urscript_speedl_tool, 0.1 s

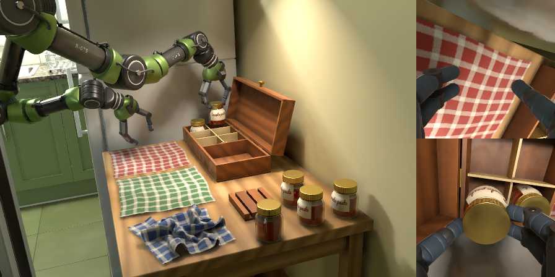R 4 380 1499, 0 100 0, -88 0 -48, 43, tips 0 -31 144, 12 30 146, -12 29 146. L -270 456 1415, 34 91 23, 75 -41 52, 59, tips 0 39 145, 12 -37 147, -12 -37 147. Base. Camera 522, -2 33 94, 100 7 0

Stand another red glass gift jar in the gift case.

speedl(in_tool([0.002, 0.008, 0.067, 0.00, 0.00, 0.00]), a=5) # right
rq_move(197) # right
set_thumb([0.000, 0.000, 0.000]) # right
set_index([0.000, 0.000, 0.000]) # right
set_middle([0.000, 0.000, 0.000]) # right
speedl(in_tool([0.000, 0.000, 0.000, 0.00, 0.00, 0.00]), a=5) # left
rq_move(135) # left
set_thumb([0.000, 0.000, 0.000]) # left
set_index([0.000, 0.000, 0.000]) # left
set_middle([0.000, 0.000, 0.000]) # left
set_base([0.000, 0.000, 0.00])
